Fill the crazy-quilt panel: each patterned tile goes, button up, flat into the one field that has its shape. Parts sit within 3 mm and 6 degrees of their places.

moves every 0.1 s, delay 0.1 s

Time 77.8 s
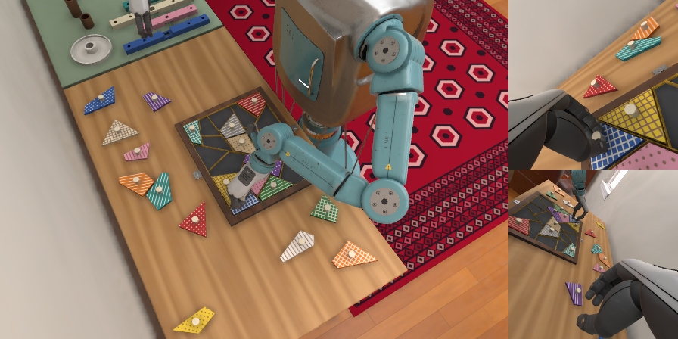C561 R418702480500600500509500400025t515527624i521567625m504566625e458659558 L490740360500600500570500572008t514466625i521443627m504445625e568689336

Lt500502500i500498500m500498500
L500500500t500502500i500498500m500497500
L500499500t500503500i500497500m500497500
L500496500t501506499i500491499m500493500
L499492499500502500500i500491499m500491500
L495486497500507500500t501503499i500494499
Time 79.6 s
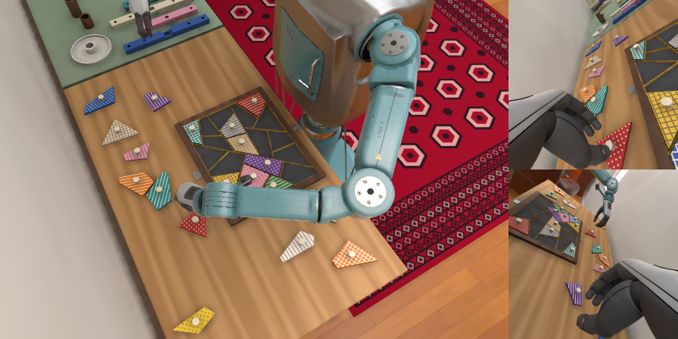C561 R418702480500600500509500400025t515527624i521567625m504566625e458659558 L462726345501600500582499443025t515474624i521434625m504433625e551674333

L485500493500522500500
L493500496499511500500
L498500497499504500500
hold
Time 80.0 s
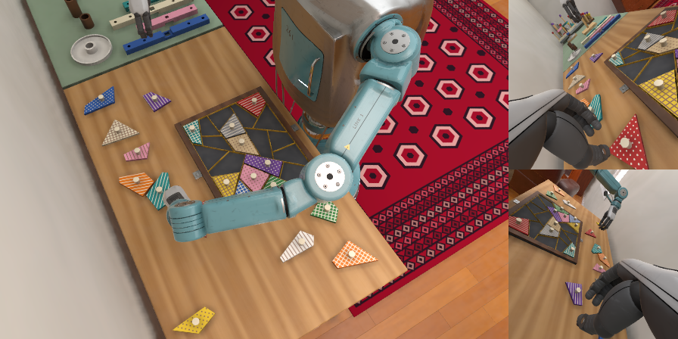C561 R418702480500600500509500400025t515527624i521567625m504566625e458659558 L455725342500600501558500418025t515474624i521434625m504433625e534673340

hold
L500501500
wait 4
L501500499
hold
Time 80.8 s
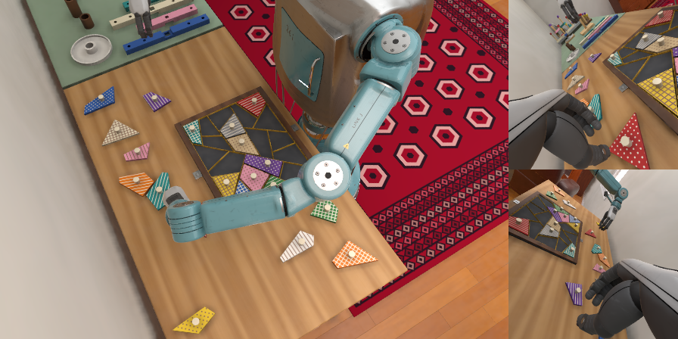C561 R418702480500600500509500400025t515527624i521567625m504566625e458659558 L455725342500600500558500418025t515474624i521434625m504433625e534673340

hold
hold
L505515504
L510530507
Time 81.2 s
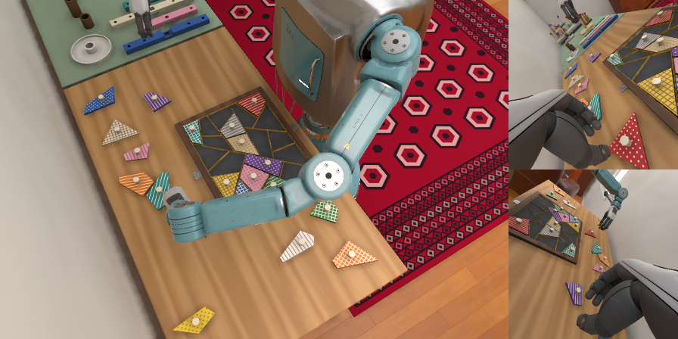C561 R418702480500600500509500400025t515527624i521567625m504566625e458659558 L456726342500600500558500418025t515474624i521434625m504433625e535674340

L510536507
L506531505t500498500i500503500m500503500
L503523503t500496500i500505500m500505500
L501514501t500496500
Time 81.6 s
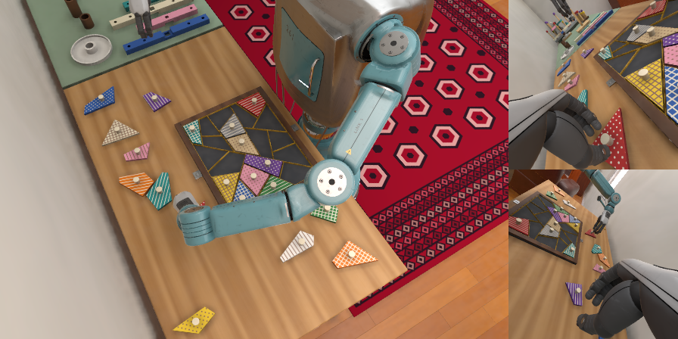C561 R418702480500600500509500400025t515527624i521567625m504566625e458659558 L459738344500600500558500418025t515473624i521434625m504434625e537679341

L500506500t500496500i500505500m500505500
L500502500t500496500i500505500m500505500
Li500505500m500505500
Lt500496500i500505500m500505500
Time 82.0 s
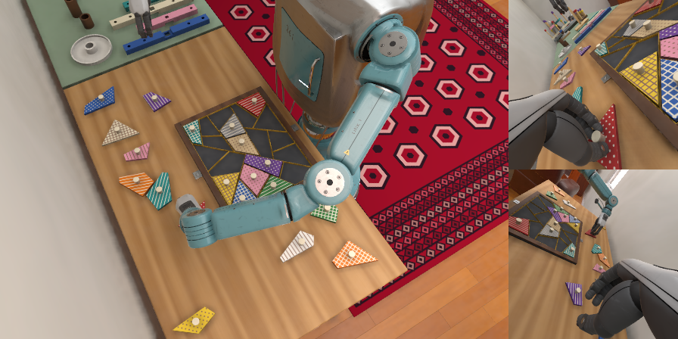C561 R418702480500600500509500400025t515527624i521567625m504566625e458659558 L459742345500600500558500418012t515468624i521441626m504441625e537681342

Lt500496500i500501500m500505500
Lt500501500m500505500
Lt500499500i499502499m500501500
L500497499t500495499i499506499m500500499
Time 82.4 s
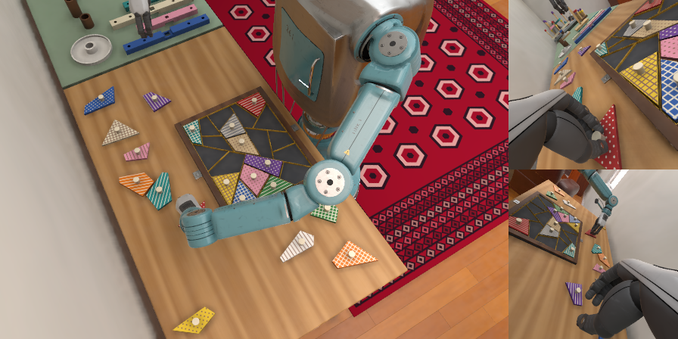C561 R418702480500600500509500400025t515527624i521567625m504566625e458659558 L459742345500600500558500418008t515467625i522442626m504445626e537681342

L500490500
L500481502500498500500i500505499e507490491
L501474506500496500500m500501499
L502474517500488500500
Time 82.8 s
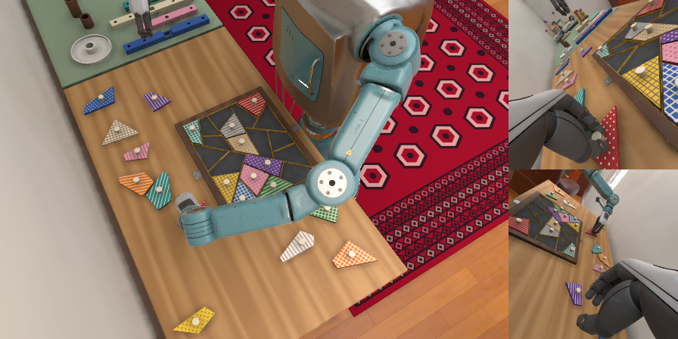C561 R418702480500600500509500400025t515527624i521567625m504566625e458659558 L459738345500600500559500419008t515467625i521443626m504445625e538679340

L504478533500477500500
L507486544500470500500
L507493548501468500500
L507498549501468500500e512511500
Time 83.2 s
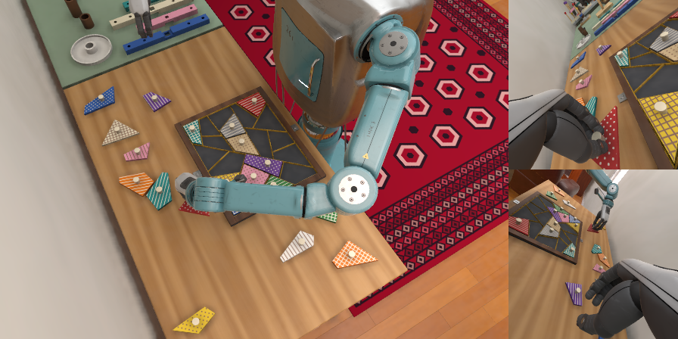C561 R418702480500600500509500400025t515527624i521567625m504566625e458659558 L461729356500600499579499439008t515467625i521444626m504445625e548676334

L507500551501466500500e503527510
L506500552501464500500e493532518
L505501552500462501500
L505503552500462501500
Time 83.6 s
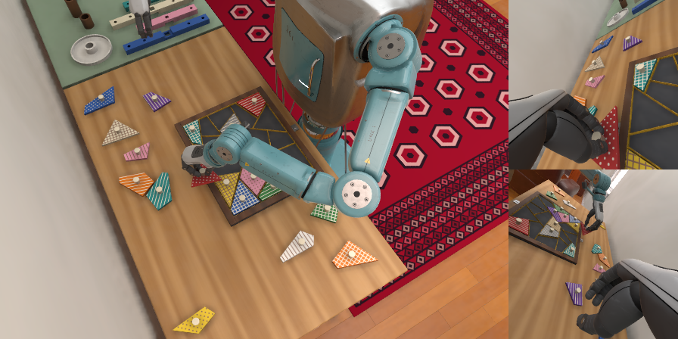C561 R418702480500600500509500400025t515527624i521567625m504566625e458659558 L463729377501600500598499482008t515467625i521444626m504445625e550684337

L505509542500470501500
L503516528500479501500
L502518513500489500500
L501516505
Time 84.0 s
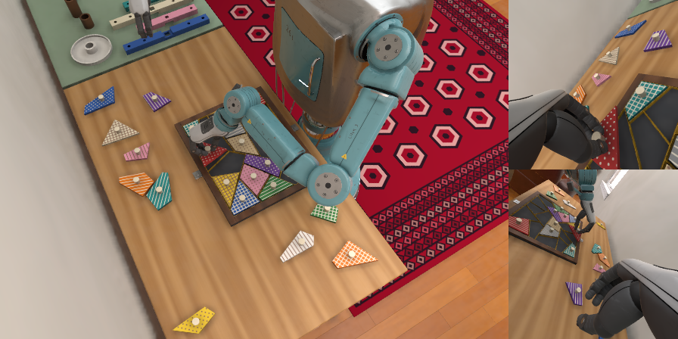C561 R418702480500600500509500400025t515527624i521567625m504566625e458659558 L465733395500600500597500525008t515467625i521444626m504445625e541696349

L500510501
hold
Lt501495498m500500501
hold
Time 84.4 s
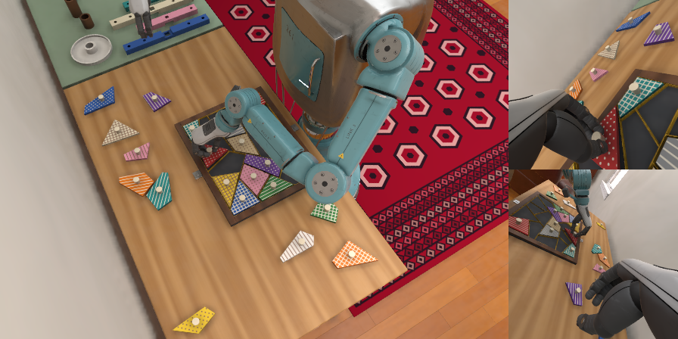C561 R418702480500600500509500400025t515527624i521567625m504566625e458659558 L465737396500600500596500528008t515467625i521444626m504445625e541698351

hold
hold
hold
L499500500
hold
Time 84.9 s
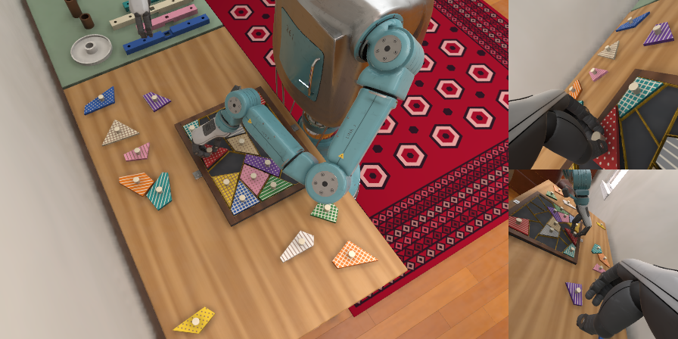C561 R418702480500600500509500400025t515527624i521567625m504566625e458659558 L465737396500600500596500528008t515467624i521443626m504445626e541698351

hold
L500499500
hold
hold
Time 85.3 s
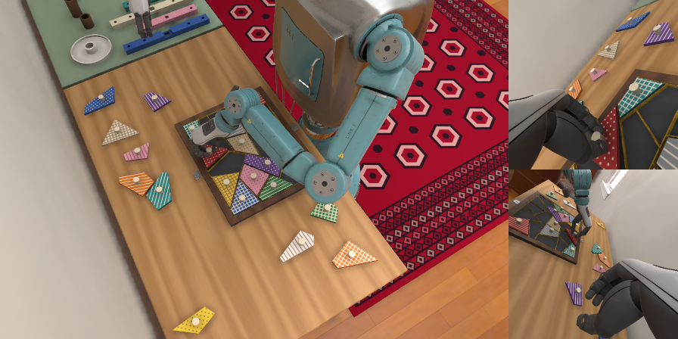C561 R418702480500600500509500400025t515527624i521567625m504566625e458659558 L465737396500600500596500528008t515467624i521443626m504445626e541698351

L499502500500496500500
L499503499500493501500
L499507500
L500509500
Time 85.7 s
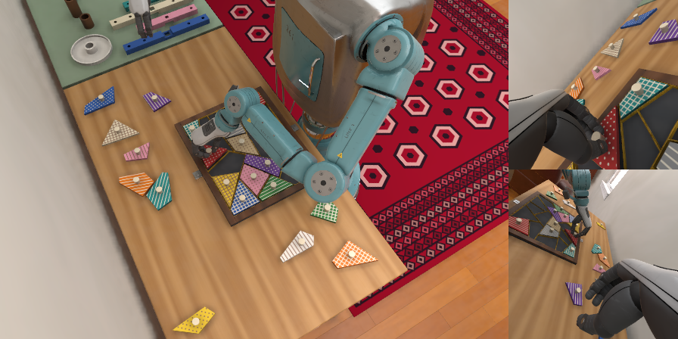C561 R418702480500600500509500400025t515527624i521567625m504566625e458659558 L465738396499600500594500534008t515467624i521443626m504445626e541700353

L500507500
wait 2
Lt501496499i500503499
L500500500t500499500i500501500
Lt500501500i500499500m500499500
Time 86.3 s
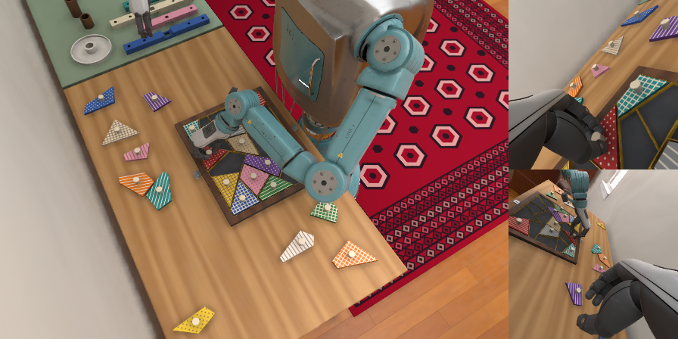C561 R418702480500600500509500400025t515527624i521567625m504566625e458659558 L465740396499600500594501534008t515467624i522444626m504445626e541700353

Lt500501500i500498500m500498500
L500499500t500502500i500498500m500497500
Lt500502500i500497500m500497500
L500496500t500505500i500493500m500493500
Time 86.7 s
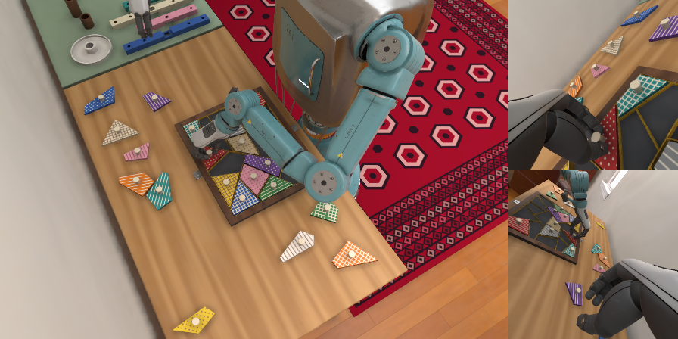C561 R418702480500600500509500400025t515527624i521567625m504566625e458659558 L465740396499600500594501534012t515469624i522442626m504442626e541700353

L498493499t500506500i500491500m500491500
L492486496500499500500t501504500e490491497
L482480491t501501500
L468478483500498499500
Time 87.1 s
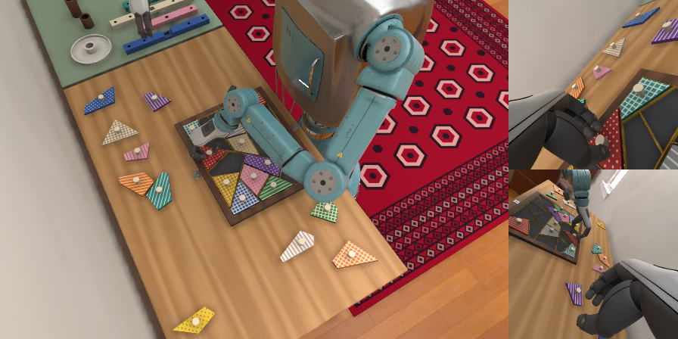C561 R418702480500600500509500400025t515527624i521567625m504566625e458659558 L464737395499600500594501534025t515474624i522434626m504434626e540699352

L456479477500497499500t500499500i499500499
L449483473500497500500
L447487472500497501500
L446491471500497501500e471479513
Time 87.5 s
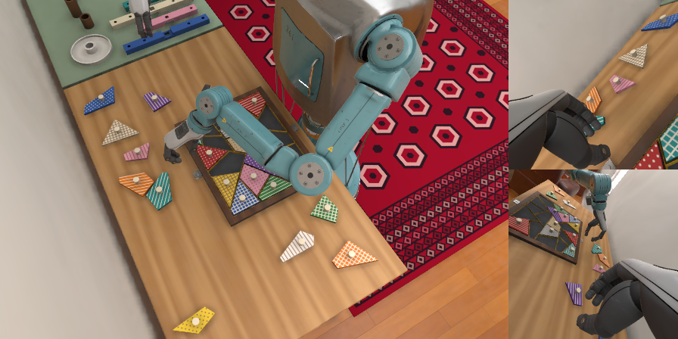C561 R418702480500600500509500400025t515527624i521567625m504566625e458659558 L447728386501600500593499537026t515473624i521433625m504433626e530692354

L446493472500497501500e470477517
L449496473499497501500
L456499476
L470500484499499501500
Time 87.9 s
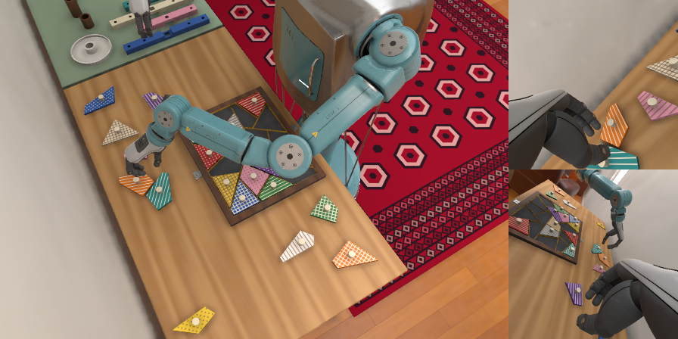C561 R418702480500600500509500400025t515527624i521567625m504566625e458659558 L425725374501600500591499541025t515473624i521433625m504433626e517683361

L483500491500499501500
L493500496
L498501498
hold
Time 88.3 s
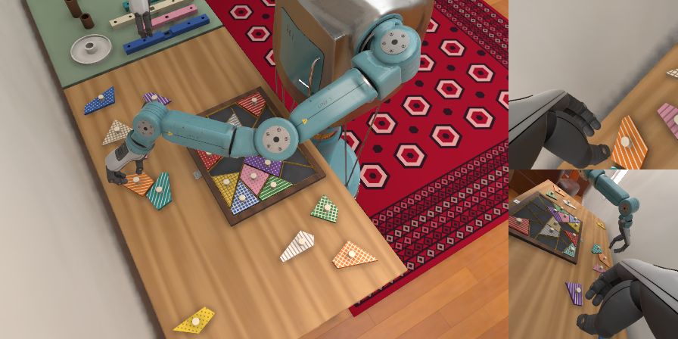C561 R418702480500600500509500400025t515527624i521567625m504566625e458659558 L417725369500600500590500543025t515473624i521433625m504433626e511678367

hold
hold
L498515506
L496530511
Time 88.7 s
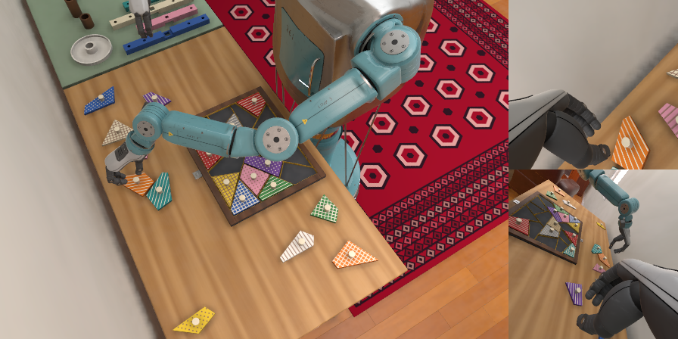C561 R418702480500600500509500400025t515527624i521567625m504566625e458659558 L416727370500600500590500543025t515473624i521433625m504433626e511679368

L497536512
L498531508t500497500i500502500m500504499
L499523504t500495500i500504500m500506499
L499514502t500495500
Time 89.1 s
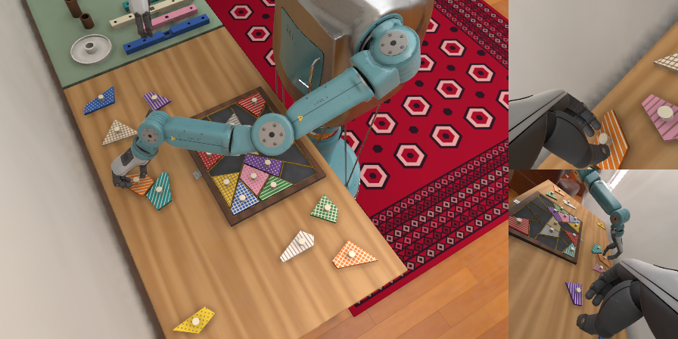C561 R418702480500600500509500400025t515527624i521567625m504566625e458659558 L415740374500600500590500543021t515471624i521435625m504436625e510683374

L500507500t500495500i500504500m500505500
Lt500496500i500504500m500504500
Lt500496500i500504500m500504500
Lt500496500i500504500m500505500
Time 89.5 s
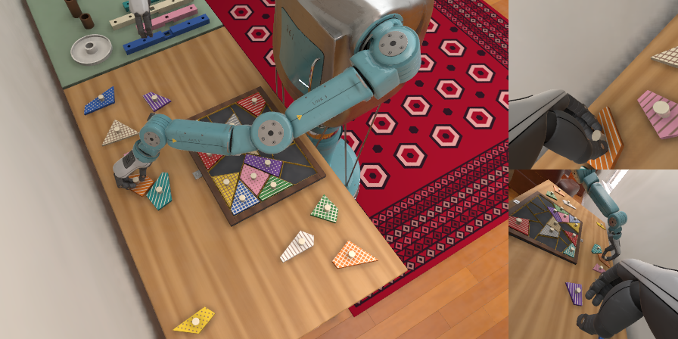C561 R418702480500600500509500400025t515527624i521567625m504566625e458659558 L415742374500600500590500543011t515466625i521439625m504442625e510684375

Lt499500500i501500500m500504500
Lt500501500i500499500m500505500
Lm500505500
L500496500t500496499i500502500m500500499
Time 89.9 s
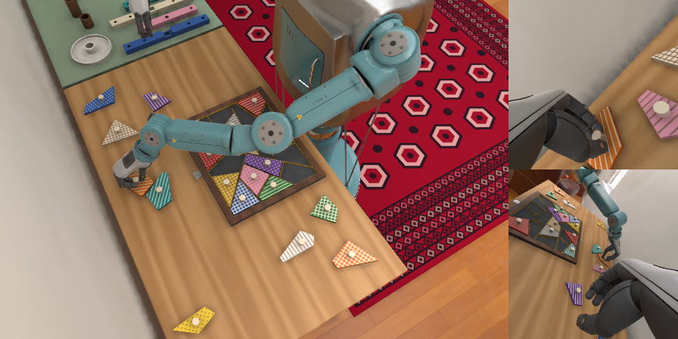C561 R418702480500600500509500400025t515527624i521567625m504566625e458659558 L415742374500600500590500543009t515467625i521439626m504446625e510684375

L500490500t500493498i500504499m500499499
L502481500500501500500
L506474500500504500500i500504499
L517474500500513500500t501496499e517499466
